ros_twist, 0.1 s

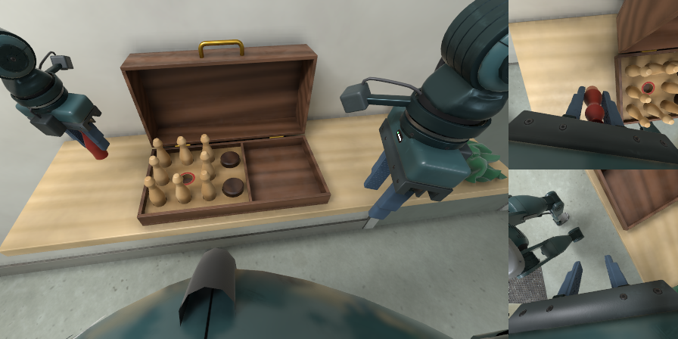R 279 -213 1040, 2 8 -100, 95 -32 -1, 42. L 530 276 983, 20 -7 -98, -32 -95 0, 30. Base. Head -8 48. Camera 107 -11 1316, 66 -9 -74, -14 -99 0

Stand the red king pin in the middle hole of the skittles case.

right_twist: {linear: {x: 0.000, y: 0.000, z: 0.000}, angular: {x: 0.00, y: 0.00, z: 0.00}}
right_gripper: {position: 0.042}
left_twist: {linear: {x: -0.032, y: -0.105, z: 0.080}, angular: {x: -0.02, y: -0.08, z: -0.42}}
left_gripper: {position: 0.024}
cmd_vel: {linear: {x: 0.000, y: 0.000}, angular: {z: 0.00}}
head: {pan: 0.00, tilt: 0.00}
